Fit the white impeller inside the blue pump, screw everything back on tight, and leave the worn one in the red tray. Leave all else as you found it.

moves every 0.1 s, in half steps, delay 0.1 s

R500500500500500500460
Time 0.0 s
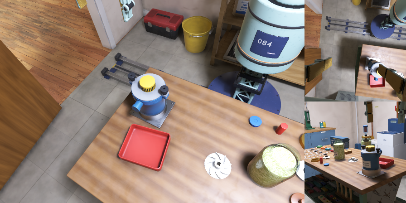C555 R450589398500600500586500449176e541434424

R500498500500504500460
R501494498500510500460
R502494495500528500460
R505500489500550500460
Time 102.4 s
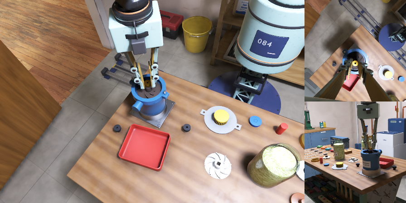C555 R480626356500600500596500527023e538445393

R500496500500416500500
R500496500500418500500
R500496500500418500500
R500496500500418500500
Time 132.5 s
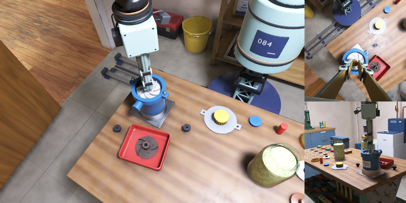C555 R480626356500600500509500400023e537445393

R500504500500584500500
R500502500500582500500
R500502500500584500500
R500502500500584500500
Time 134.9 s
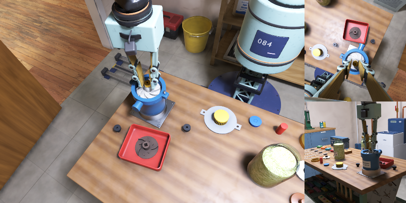C555 R480626356500600500401500511030e538445393

R500500500500418500500
R500500500500418500500
R500500500500418500500
R500500500500418500500
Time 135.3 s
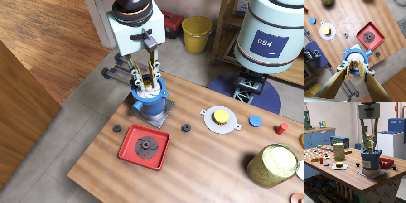C555 R480626356500600500413500451030e538445393

R500500500500416500500
R500500500500416500500
R500500500500418500500
R499500502500418500500
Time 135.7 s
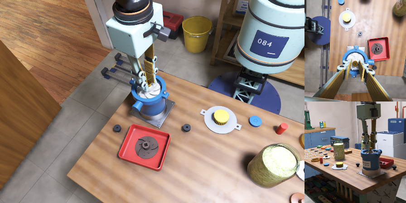C555 R480626356500600500457500410030e538445393

R499500502500418500500
R500500500500418500500
R501500498500418500500
R500500500500416500500
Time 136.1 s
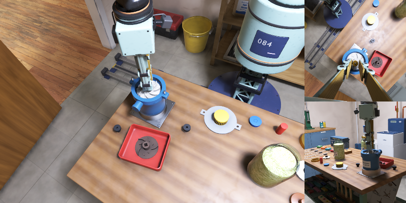C555 R480626356500600500517500402030e538445393

R500500500500418500500
R500500500500418500500
R500500500500418500500
R500500500500418500500
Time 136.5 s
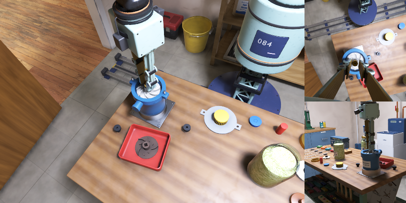C555 R480626356500600500571500430030e538445393

R500500500500418500500
R500500500500416500500
R500500500502416501500
R500500500502418501500
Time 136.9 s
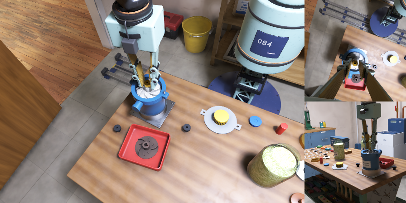C555 R480626356500600500599500485030e538445393

R500500500500418500500
R499500502500418500500
R500500500500418500500
R501500498500418500500
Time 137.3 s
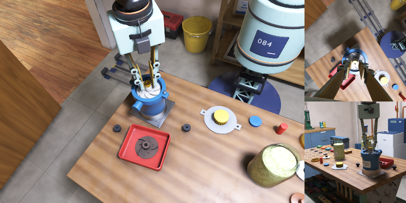C555 R480626356500600500590500544030e538445393

R500500500500418500500
R500500500500418500500
R500500500500416500500
R500500500500416500500
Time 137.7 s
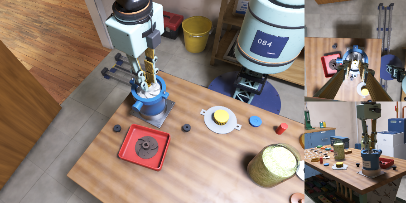C555 R480626356500600500548500588030e538445393

R500500500500418500500
R500500500500418500500
R500500500500418500500
R500500500500434500470
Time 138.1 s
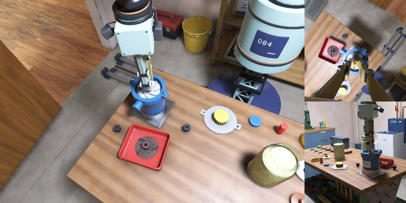C555 R480626356500600500487500599030e538445393

R500500500500466500500
hold
R500500500500500500500
hold
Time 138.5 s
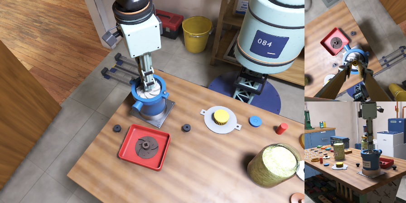C555 R480626356500600500465500594023e538445393

R498500499
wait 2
R499500497500534500500
R499500497500570500500
R498500499500584500500
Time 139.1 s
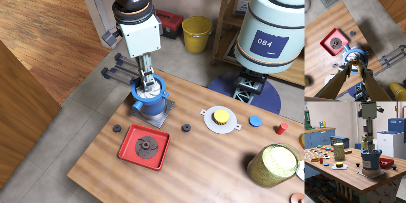C555 R480626356500600500481500598022e538445393

R498500499500584500500
R498500499500584500500
R500500500500584500500
R500500500500584500500
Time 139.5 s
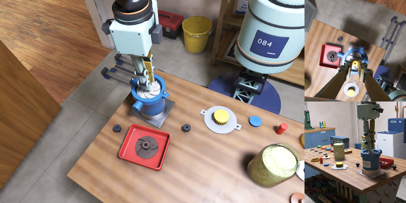C555 R480626356500600500541500591022e537445393

R500500500500584500500
R500500500500584500500
R500500500500584500500
R500500500500582500500
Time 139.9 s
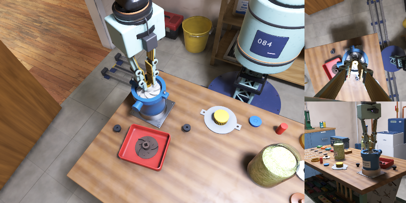C555 R480626356500600500587500550022e537445393

R500500500500582500500
R500500500500582500500
R500500500500584500500
R500500500500584500500
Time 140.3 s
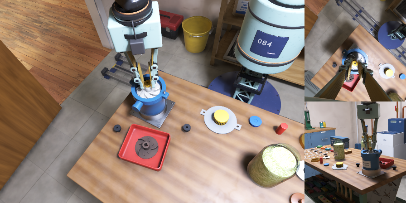C555 R480626356500600500600500491022e537445393

R500500500500582500500
R500500500500582500500
R502500501500582500500
R502500501500582500500
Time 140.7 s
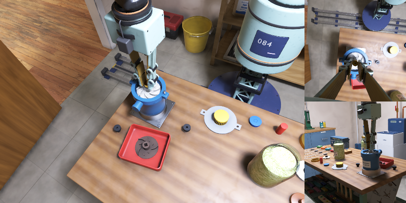C555 R480626356500600500576500434022e537445393

R502500501500582500500
R502500501500582500500
R503500499501584498500
R503500499501584498500
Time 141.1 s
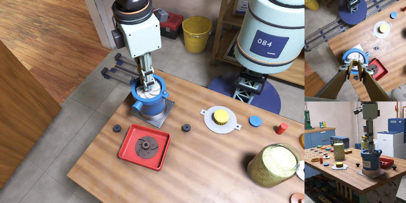C555 R480626356499600500524500403022e537445393

R501500498500582500500
R503500499500582500500
R501500498500582500500
R501500498498582499500
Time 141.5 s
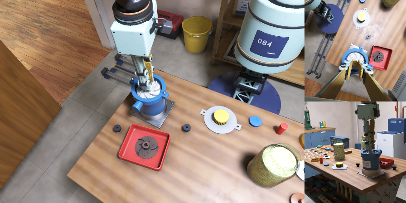C555 R480626356499600501463500407022e538445393

R501500498498582499500
R501500498498584499500
R501500498500584500500
R501500498500582500500
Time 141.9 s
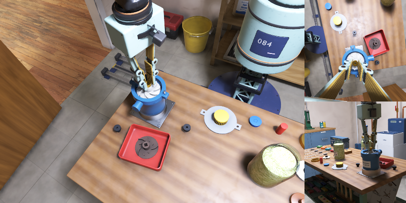C555 R480626356500600500416500446022e537445393

R501500498498582499500
R501500498498582499500
R501500498500582500500
R501500498500582500500
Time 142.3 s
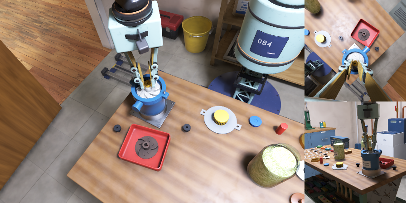C555 R480626356500600500400500504022e537445393

R501500498500582500500
R501500498500584500500
R501500498500574500510
R500500500498542499508
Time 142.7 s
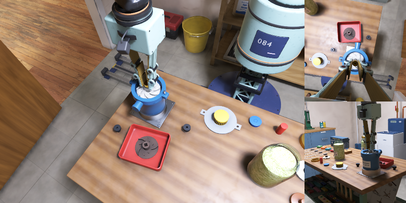C555 R480626356500600501421500561022e537445393

hold
R500500500500500500500
R500500500500488500500
R501500498500458500500
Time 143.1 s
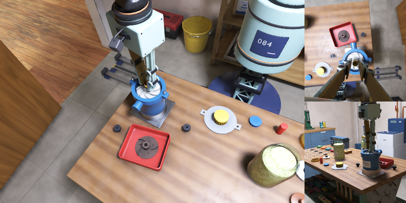C555 R480626356500600500428500569030e537445393

R500500500500430500500
R500500500500418500500
R500500500500416500500
R500500500500418500500
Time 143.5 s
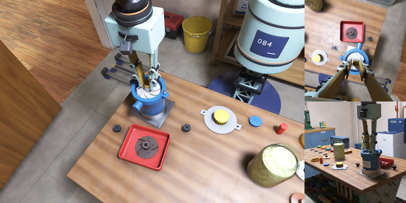C555 R480626356500600500403500526030e537445393

R500500500500418500500
R500500500500418500500
R500500500500416500500
R500500500500416500500
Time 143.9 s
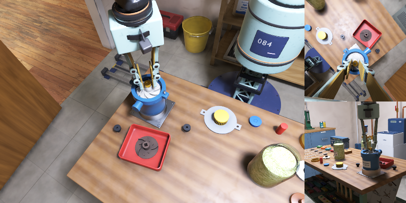C555 R480626356500600500406500465030e537445393

R500500500500418500500
R500500500500418500500
R500500500500418500500
R500500500500418500500
